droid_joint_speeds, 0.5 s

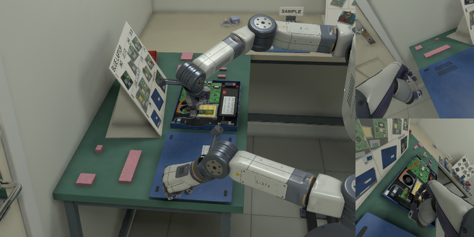R joints 98 -2 -108 54 87 -112 139, 615 -59 57, -7 0 -100, 0 -100 0, 3, tips 18 34 106, 19 59 108, 7 45 63, -10 42 56, -22 42 51. L joints 68 72 -65 95 85 -48 27, 609 368 72, 8 -34 -94, -100 -1 -8, 16, tips 15 -25 124, 15 -69 125, 6 -43 74, -10 -40 66, -21 -39 59. Torso joints 560. Base. Camera 428 1386 929, 14 -84 -52, -99 -15 -4

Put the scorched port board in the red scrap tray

[0.00, -0.01, 0.00, -0.01, 0.00, 0.00, 0.00, 1.00, 0.000, 0.000, 0.000, 0.000, 0.000, 0.000, 0.000, 0.000, 0.000, 0.000, 0.000, 0.000, 0.000, 0.000, 0.000, 0.00, 0.00, 0.00, -0.01, 0.01, 0.00, -0.01, 0.83, 0.000, 0.000, 0.000, 0.000, 0.000, 0.000, 0.000, 0.000, 0.000, 0.000, 0.000, 0.000, 0.000, 0.000, 0.000, 0.000, 0.000, -0.178, 0.296]
